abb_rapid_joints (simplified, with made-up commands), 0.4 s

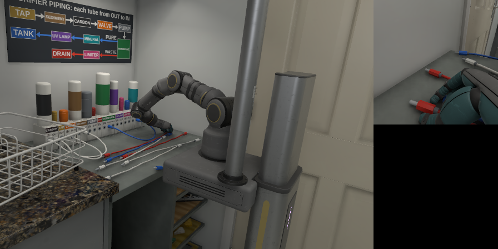R joints 19 68 8 62 120 -83 13, 489 -293 11, 17 -68 -71, -97 -25 0, 10, tips 14 23 104, 13 56 105, 5 36 62. Torso joints 580. Base. Camera -332 924 447, 49 -84 -26, -85 -52 9
MoveAbsJ [19.3,68.3,8.1,61.9,120.2,-83.5,12.9], v10, fine, tool0;
g_MoveTo 10.1;
Set_thumb [13.5,23.2,104.3];
Set_index [12.7,55.6,104.9];
Set_middle [5.2,36.1,62.1];
Set_torso [580.0];
Set_base [0.0,0.0,0.0];

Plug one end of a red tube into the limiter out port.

MoveAbsJ [19.4,68.9,8.1,61.3,120.2,-83.3,12.8], v10, fine, tool0;
g_MoveTo 3.5;
Set_thumb [12.5,27.2,104.3];
Set_index [12.8,51.0,105.2];
Set_middle [5.2,36.4,62.0];
Set_base [0.2,0.1,0.0];
